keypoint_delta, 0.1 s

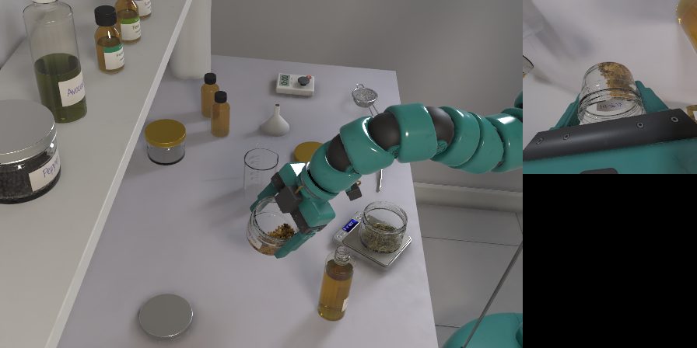R 56 771 772, -51 86 8, 47 35 -81, 84. Camera 1665, 3 64 77, 100 -5 0

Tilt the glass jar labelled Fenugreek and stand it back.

R487546511529535453518488472
